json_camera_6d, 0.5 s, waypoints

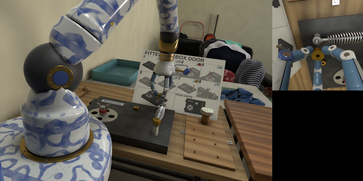R 109 14 836, -8 93 36, -77 17 -61, 22, tips 0 -19 146, 16 9 146, -17 10 146. Camera 414, 9 -93 -35
{"arm": {"position": [0.109, 0.014, 0.836], "rotation": [0.630, 0.323, -0.706, -0.772, 0.167, -0.613], "gripper": 0.022, "thumb": [0.000, -0.019, 0.146], "index": [0.016, 0.009, 0.146], "middle": [-0.017, 0.010, 0.146]}}

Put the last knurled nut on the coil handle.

{"arm": {"position": [0.118, 0.022, 0.836], "rotation": [0.626, 0.326, -0.708, -0.775, 0.166, -0.609], "gripper": 0.008, "thumb": [0.000, -0.008, 0.141], "index": [0.002, 0.001, 0.139], "middle": [-0.004, 0.002, 0.139]}}
